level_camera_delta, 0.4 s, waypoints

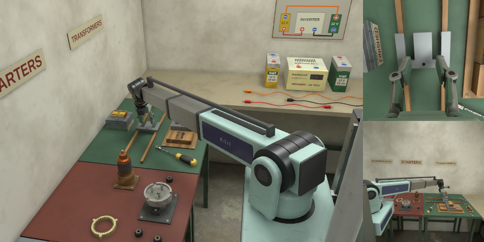R -198 819 1383, 7 94 33, 98 0 -20, 44. Base. Camera 890, -2 51 86, 100 3 0

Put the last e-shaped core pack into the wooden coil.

R502536513 B500500500
